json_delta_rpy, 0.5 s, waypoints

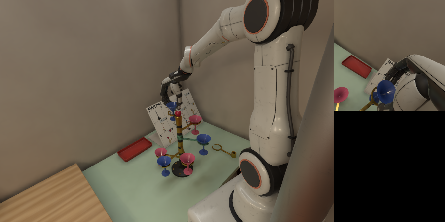R 630 -58 369, 2 0 -100, 99 17 1, 65, tips 21 23 177, 34 109 178, 9 110 178, -14 58 90, -30 56 82. Base. Camera -106 367 790, 78 -41 -48, -51 -86 -9

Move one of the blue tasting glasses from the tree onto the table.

{"arm": {"position": {"x": 51.6, "y": -23.4, "z": 4.1}, "rotation": {"roll": 0.1, "pitch": 0.1, "yaw": 0.0}, "grip": 0.45, "thumb": {"thumb_x": 0.1, "thumb_y": 2.6, "thumb_z": -0.1}, "index": {"index_x": -0.1, "index_y": -1.6, "index_z": -0.1}, "middle": {"middle_x": 0.0, "middle_y": -0.6, "middle_z": -0.3}, "ring": {"ring_x": -0.1, "ring_y": 0.2, "ring_z": -0.3}, "little": {"little_x": -0.1, "little_y": -0.1, "little_z": 0.3}}, "base": {"forward": 0.1, "left": 0.2, "turn_left": 0.0}}
